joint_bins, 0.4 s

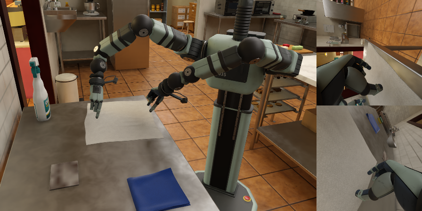R joints 124 26 -51 82 -67 -8 -56, 491 -476 944, 12 -12 -98, 77 63 2, 32, tips 13 9 105, 13 71 106, 5 37 63, -9 34 56. L joints 114 -20 57 82 0 -18 -115, 349 -292 958, 33 -42 -85, 77 63 -1, 31, tips 12 -10 104, 12 -69 105, 5 -37 62, -8 -34 56. Torso joints 736. Camera 1257 193 1475, -80 -39 -44, -45 89 3

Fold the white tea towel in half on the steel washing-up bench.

127 129 128 126 128 127 128 96 128 127 128 128 129 128 128 127 128 128 128 128 116 124 132 119 138 128 119 98 128 128 128 128 128 128 128 128 128 128 128 128 128
